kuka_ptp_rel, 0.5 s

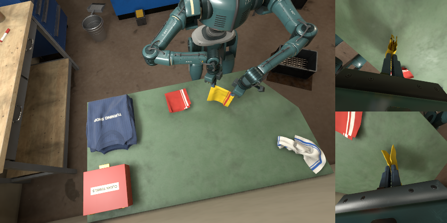R joints 80 50 -84 125 77 -82 30, 389 -140 970, 15 14 -98, -71 71 -1, 4. L joints 92 6 -98 73 104 -80 -69, 468 -50 970, -14 -13 -98, 71 -70 -1, 4. Torso joints 426. Base. Camera 870 -426 1843, -39 0 -92, 18 98 -8

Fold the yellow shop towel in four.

R: PTP_REL {A1 0.07, A2 -0.55, A3 0.03, A4 -1.65, A5 -0.04, A6 0.33, A7 -2.61}
R: GRIP(6.1)
L: PTP_REL {A1 -0.03, A2 0.36, A3 -0.02, A4 -0.45, A5 -0.38, A6 0.33, A7 0.67}
L: GRIP(6.1)
